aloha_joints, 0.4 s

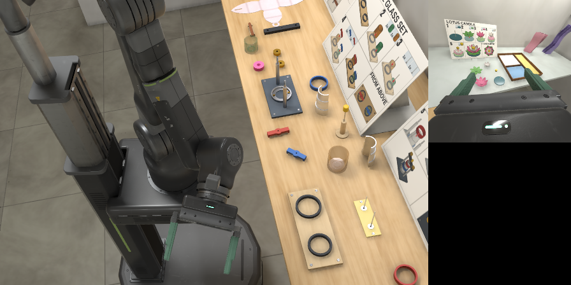R joints 53 13 137 -117 55 -44, 179 -378 310, -21 -93 -30, -96 14 26, 110. Torso joints 473. Camera 332 -775 1226, -11 60 -79, 99 4 -11
[0.918, 0.221, 2.384, -2.037, 0.963, -0.772, 1.00, 0.473]

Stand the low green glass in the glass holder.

[0.372, 0.295, 2.412, -1.359, 1.343, -0.654, 0.96, 0.473]
